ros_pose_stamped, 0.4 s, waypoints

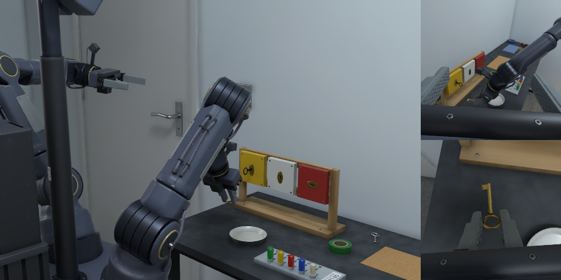R 533 22 84, 50 14 -86, 27 -96 0, 23. L 360 262 432, 48 -87 -13, -87 -49 1, 110. Camera -570 -1083 654, 66 71 -24, 73 -68 0
right_pose: {position: {x: 0.5333, y: 0.0218, z: 0.0836}, orientation: {x: -0.955, y: -0.129, z: -0.265, w: 0.036}}
right_gripper: {position: 0.0234}
left_pose: {position: {x: 0.3599, y: 0.2620, z: 0.4321}, orientation: {x: 0.649, y: -0.379, z: 0.567, w: 0.336}}
left_gripper: {position: 0.1100}

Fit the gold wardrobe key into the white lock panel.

right_pose: {position: {x: 0.5351, y: 0.0179, z: 0.0863}, orientation: {x: -0.953, y: -0.135, z: -0.272, w: 0.014}}
right_gripper: {position: 0.0000}
left_pose: {position: {x: 0.3601, y: 0.2621, z: 0.4320}, orientation: {x: 0.649, y: -0.380, z: 0.567, w: 0.335}}
